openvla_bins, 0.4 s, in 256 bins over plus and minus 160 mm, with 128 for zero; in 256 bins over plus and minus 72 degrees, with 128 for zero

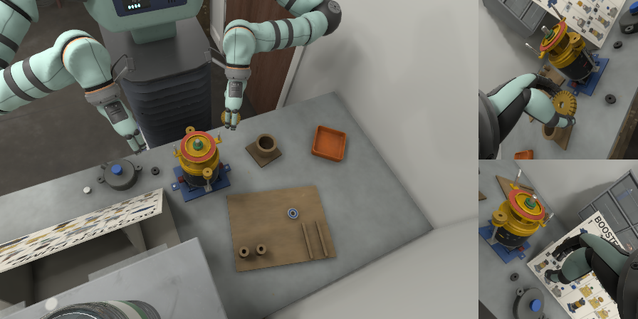R -242 -43 627, -8 45 89, 53 77 -34, 27, tips 13 19 104, 20 59 105, 5 59 105. L -25 -119 754, -8 45 89, -2 -89 45, 47, tips 13 -8 105, 20 -67 105, 5 -68 105. Base. Camera 760, 8 -45 -89

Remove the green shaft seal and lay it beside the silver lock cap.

180 113 99 128 128 128 88 128 127 128 128 129 128 128 129 128 125 155 192 128 128 128 100 128 128 128 128 128 128 128 128 128 128 128 128
